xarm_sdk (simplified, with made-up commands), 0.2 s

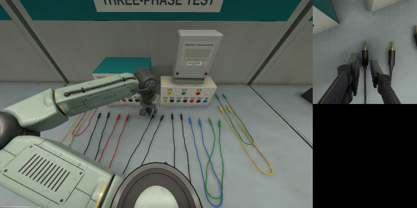R 602 21 42, 19 -8 -98, -37 -93 0, 19. Base. Head 0 46. Camera 237 0 489, 70 0 -72, 0 -100 0
arm.set_servo_cartesian([602.2, 21.0, 42.2, 180.0, -11.7, -21.8])
arm.set_gripper_position(134)
base.move(0.0, 0.0, 0.0)
head.move(-0.1, 45.8)

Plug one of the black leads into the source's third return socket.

arm.set_servo_cartesian([602.2, 21.0, 25.2, 180.0, -11.9, -21.8])
base.move(-0.1, -0.2, 0.0)
